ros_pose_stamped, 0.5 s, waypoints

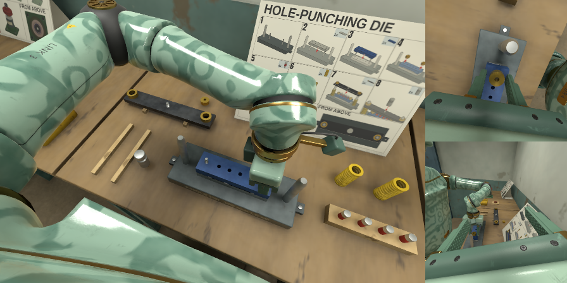R 453 -259 1231, 2 100 -9, 95 1 30, 110. L 337 -13 937, 0 -13 -99, -100 -1 0, 38. Base. Camera 143 27 1331, 51 21 -84, 38 -92 0
right_pose: {position: {x: 0.4530, y: -0.2592, z: 1.2306}, orientation: {x: -0.442, y: -0.593, z: -0.546, w: 0.393}}
right_gripper: {position: 0.1100}
left_pose: {position: {x: 0.3372, y: -0.0131, z: 0.9375}, orientation: {x: 0.710, y: -0.701, z: 0.046, w: 0.046}}
left_gripper: {position: 0.0377}
base: {forward: 0.0000, left: 0.0000, turn_left: 0.000}

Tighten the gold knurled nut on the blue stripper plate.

right_pose: {position: {x: 0.4530, y: -0.2591, z: 1.2307}, orientation: {x: -0.442, y: -0.593, z: -0.547, w: 0.393}}
left_pose: {position: {x: 0.3375, y: -0.0142, z: 0.9382}, orientation: {x: 0.712, y: -0.702, z: 0.002, w: 0.002}}
